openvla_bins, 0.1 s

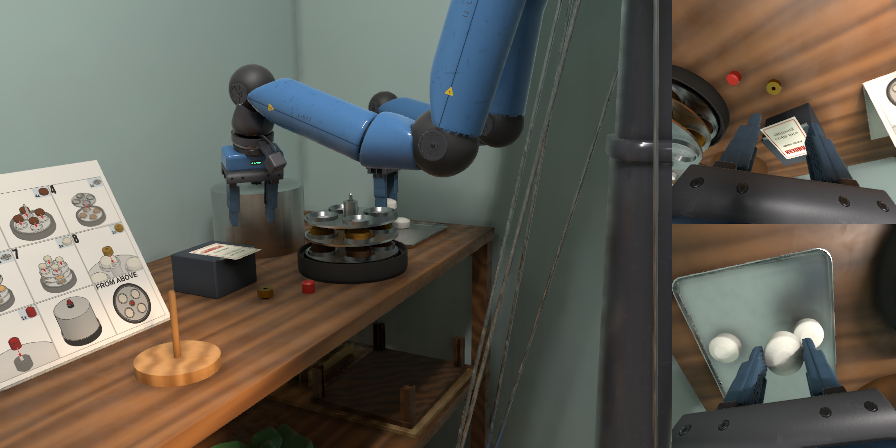R 121 -54 1621, 3 97 22, -52 21 -83, 43. L -145 -15 1161, -6 88 46, -94 10 -33, 52. Base. Camera 398, -4 -97 -22

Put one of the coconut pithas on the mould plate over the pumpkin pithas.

126 124 111 128 128 129 112 128 128 128 128 128 128 142 128 128 128
